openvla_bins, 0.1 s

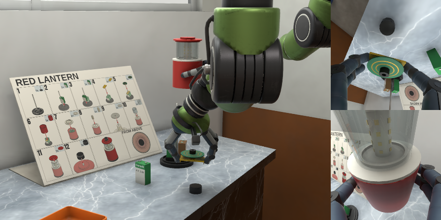R 77 -121 1493, -92 25 30, 25 -20 95, 89, tips 0 -53 146, 12 53 146, -12 53 146. L 67 116 1164, 6 80 60, -100 6 2, 60, tips 0 36 145, 12 -35 148, -12 -46 147. Base. Camera 1095, 0 -98 -21

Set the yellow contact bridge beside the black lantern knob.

128 128 128 128 128 128 149 128 128 128 128 128 128 128 128 128 129 135 124 128 128 128 92 128 128 128 128 128 128 128 128 128 128 128 128
